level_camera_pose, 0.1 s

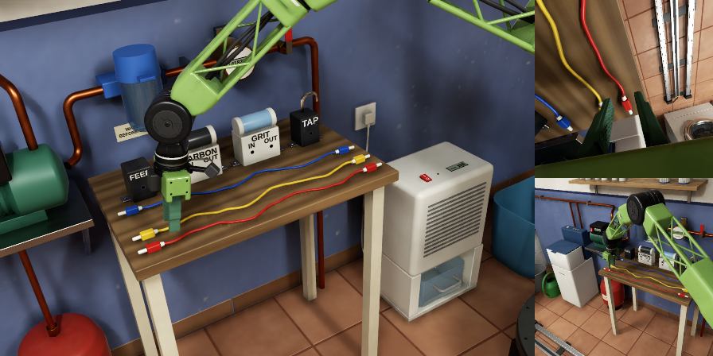R -246 636 894, -16 99 -7, 39 0 -92, 34. Base. Camera 1407, -4 51 86, 100 8 0
R438659474484599493539500408034 B500500500

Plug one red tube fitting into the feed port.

R431660471482598491546500411034
